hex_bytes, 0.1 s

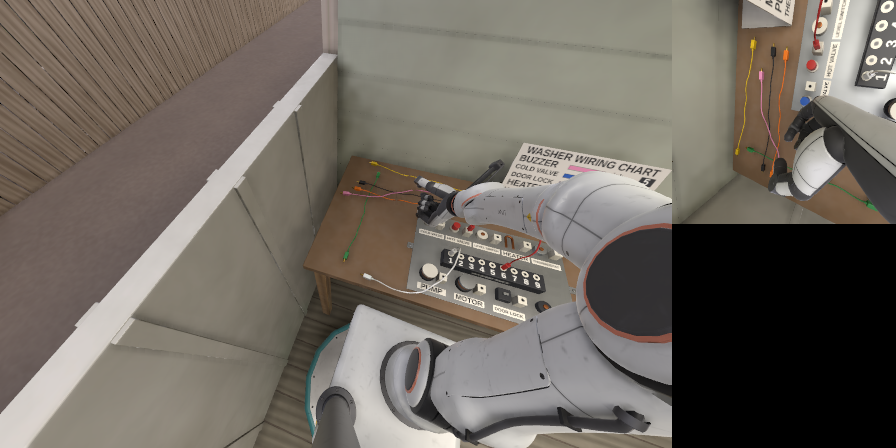R 283 574 524, -49 32 81, 50 86 -3, 21, tips 24 37 155, 24 96 157, 9 62 105, -14 57 94, -30 56 85. Base. Head 22 56. Camera 751, 0 83 55, 100 0 0

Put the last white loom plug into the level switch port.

75F7EA7C783780C962D7C800800800800800800800800800800800800800800800800800800800800
